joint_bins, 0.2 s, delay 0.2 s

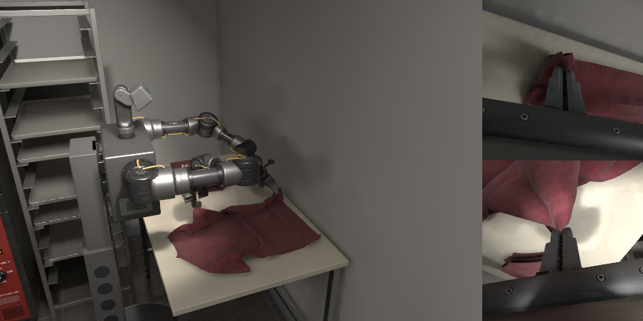R joints 90 3 -103 131 -58 -26 112, 316 58 118, 4 45 -89, -99 -11 -10, 3. L joints 90 10 -117 65 -41 -16 -27, 750 104 82, 58 -10 -81, 5 -99 16, 3. Torso joints 761. Base. Camera -16 -1478 1079, 31 85 -43, 94 -34 1

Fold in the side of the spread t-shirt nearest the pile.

125 106 130 108 123 127 145 13 129 134 125 132 126 128 126 12 128 128 128 128
